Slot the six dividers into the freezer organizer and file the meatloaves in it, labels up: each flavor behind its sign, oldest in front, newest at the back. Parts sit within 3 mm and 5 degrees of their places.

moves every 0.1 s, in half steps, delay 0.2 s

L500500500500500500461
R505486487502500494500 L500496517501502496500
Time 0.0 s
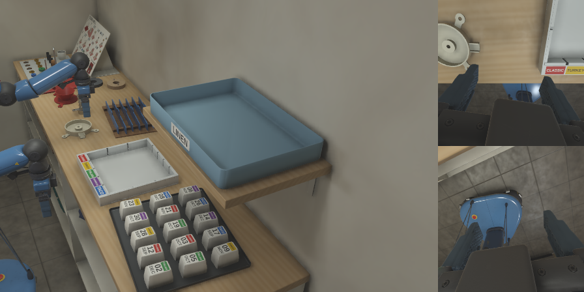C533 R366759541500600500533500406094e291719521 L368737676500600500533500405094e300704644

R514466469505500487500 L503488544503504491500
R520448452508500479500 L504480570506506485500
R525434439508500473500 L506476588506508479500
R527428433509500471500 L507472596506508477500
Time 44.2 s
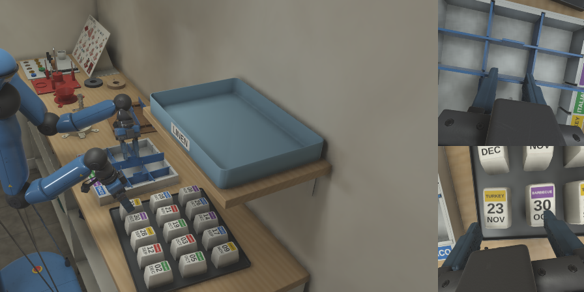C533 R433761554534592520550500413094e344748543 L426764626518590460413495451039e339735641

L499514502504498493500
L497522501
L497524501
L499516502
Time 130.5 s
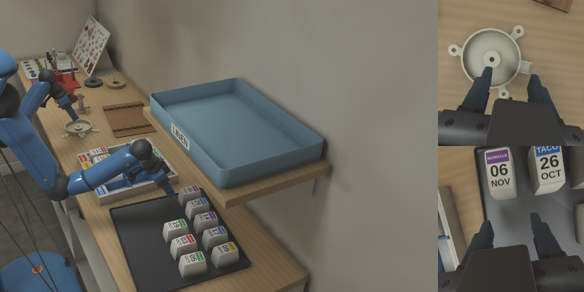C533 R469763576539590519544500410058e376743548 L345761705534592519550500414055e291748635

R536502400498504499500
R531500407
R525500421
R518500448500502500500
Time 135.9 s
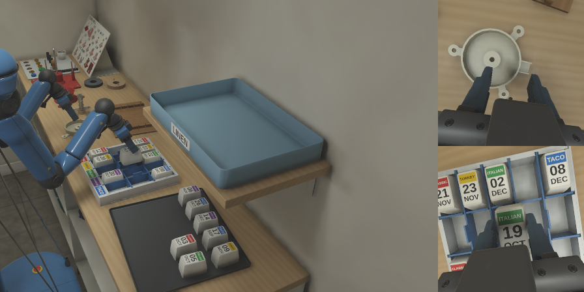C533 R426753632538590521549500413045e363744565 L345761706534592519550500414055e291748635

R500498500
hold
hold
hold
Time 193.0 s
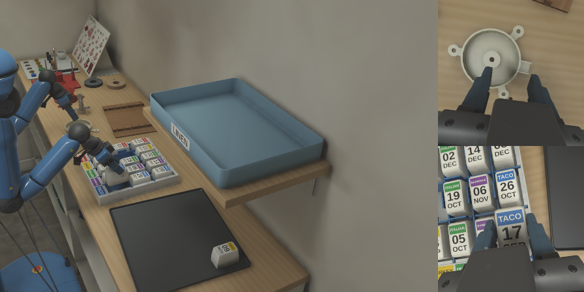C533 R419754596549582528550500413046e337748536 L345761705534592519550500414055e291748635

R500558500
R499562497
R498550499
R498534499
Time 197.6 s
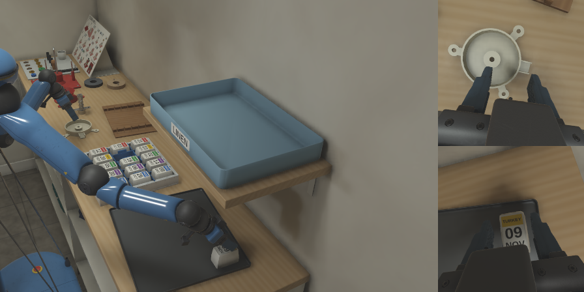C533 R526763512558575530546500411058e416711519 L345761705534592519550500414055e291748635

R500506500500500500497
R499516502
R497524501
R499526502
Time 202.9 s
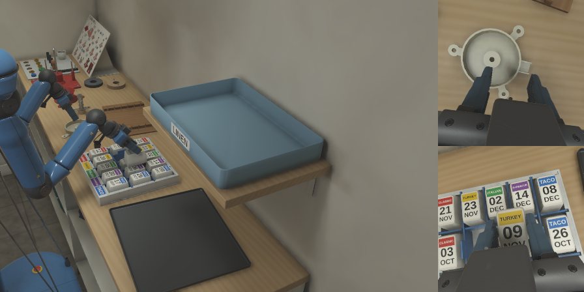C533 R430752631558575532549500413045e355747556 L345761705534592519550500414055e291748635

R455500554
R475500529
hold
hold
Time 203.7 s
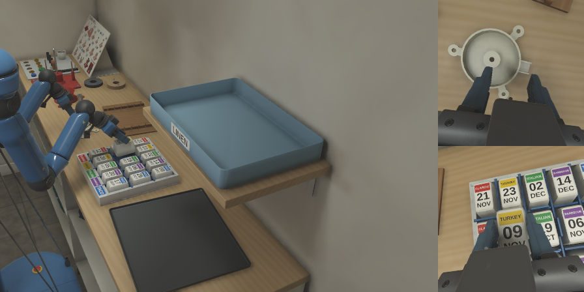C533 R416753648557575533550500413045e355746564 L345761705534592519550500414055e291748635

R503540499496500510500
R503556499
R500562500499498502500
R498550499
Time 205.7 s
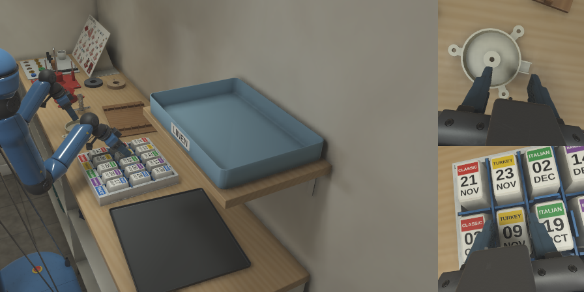C533 R417769648554578532551500414051e354747560 L345761705534592519550500414055e291748635

R515442464500500500540
R532456428500502500540
R541474406500502500540
R544490398500500500540
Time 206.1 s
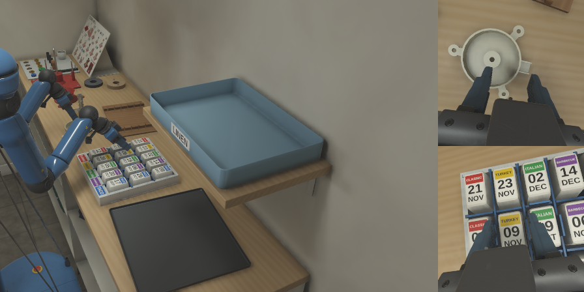C533 R418759645554578532551500414051e355746561 L345761706534592519550500414055e291748635

R545496396498500499531
R544496398
R543496400
R543496400
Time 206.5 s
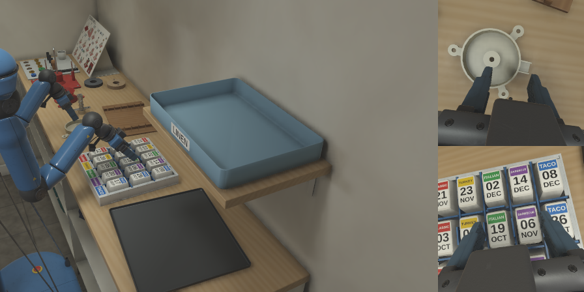C533 R426755626553578532551501414085e352748550 L345761705534592519550500414055e291748635

R544496398
R544496398
R545496399
R544496401
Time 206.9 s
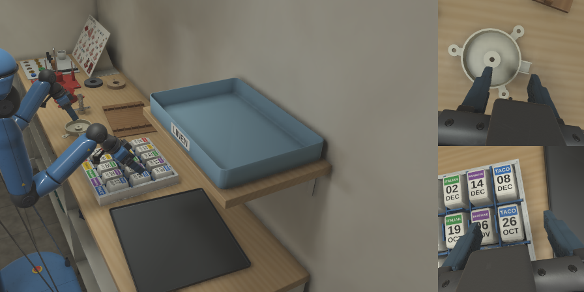C533 R437754600554578532551500414094e347748544 L345761706534592519550500414055e291748635

R537496413
R531498430
R518498459
hold
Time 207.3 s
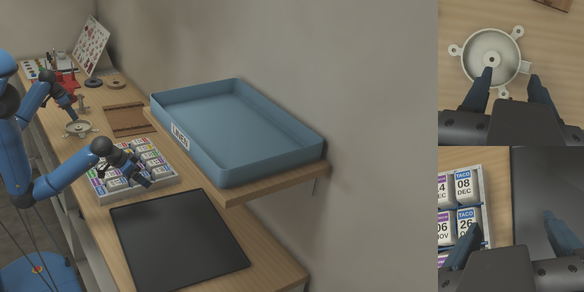C533 R445753581554578532551500414094e348748543 L345761705534592519550500414055e291748635

hold
hold
hold
hold
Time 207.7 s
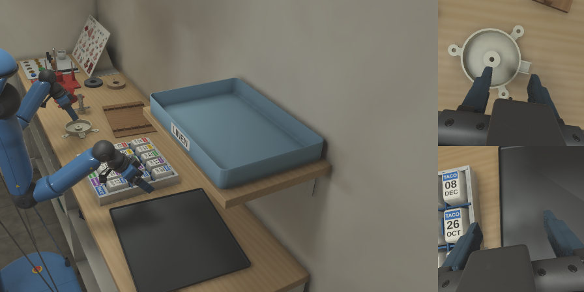C533 R448753573554578531550500414094e349748543 L345761705534592519550500414055e291748635

hold
hold
hold
hold
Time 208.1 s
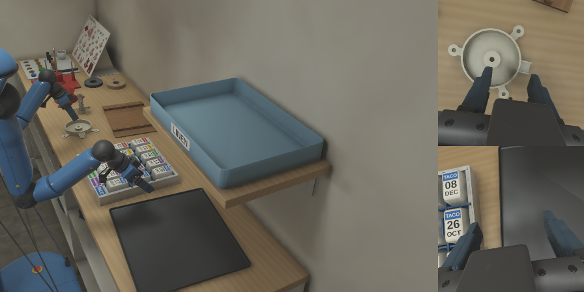C533 R448753574554578531550500414094e349748543 L345761705534592519550500414055e291748635

hold
hold
hold
hold
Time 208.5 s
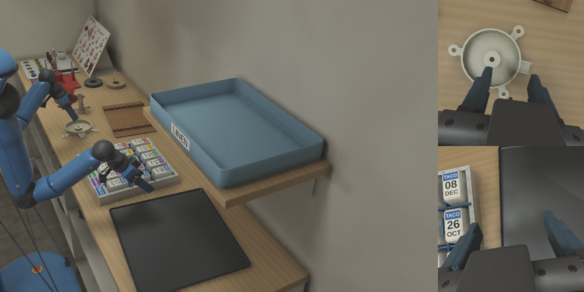C533 R448753574554578531550500414094e349748543 L345761705534592519550500414055e291748635

done
